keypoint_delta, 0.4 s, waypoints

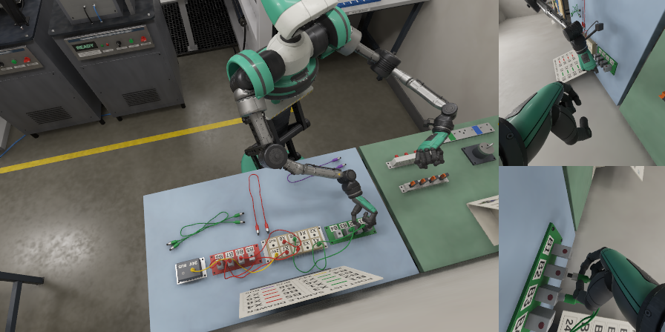R 430 1092 286, -21 47 -86, 96 -8 -28, 3, tips 18 32 108, 21 55 111, 6 45 62, -10 43 56, -22 42 50. L 676 931 476, 23 51 -83, 97 -1 25, 15, tips 17 -26 106, 17 -68 108, 6 -43 74, -10 -40 66, -21 -39 59. Base. Camera 2021, -3 88 47, 100 3 0

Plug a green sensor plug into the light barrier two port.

R498506499508500497499499500t500504497i500488492m500499501r500500500l500500500 L500500500495500498504500501t500501500i500500500m500500500r500500500l500500499 B500500500
